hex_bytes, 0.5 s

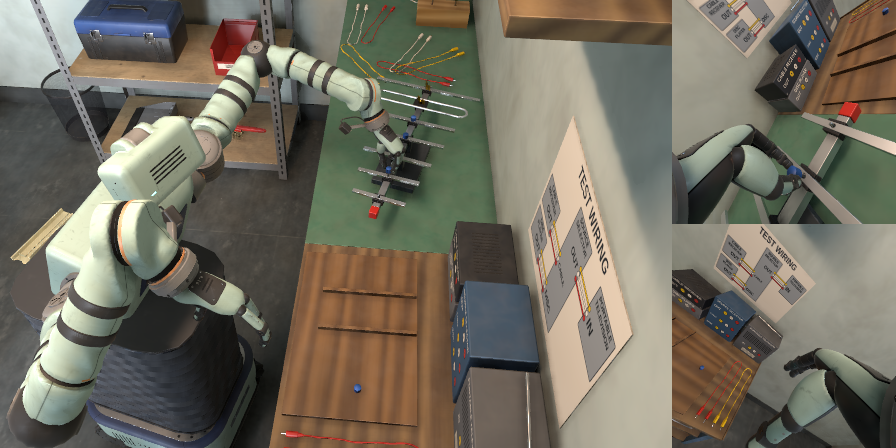R -147 680 404, 0 100 0, 95 0 -31, 81, tips 13 -10 103, 18 89 104, 3 90 105. L 132 1004 1057, 0 100 0, -82 0 58, 4, tips 13 -27 104, 13 -50 106, 6 -38 53. Base. Camera 1134, 0 76 65, 100 1 0

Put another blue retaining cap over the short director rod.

80080080080080080000080080080080080080080080080080E7F481E8167F781BFFF800800800800800800800800800800800800
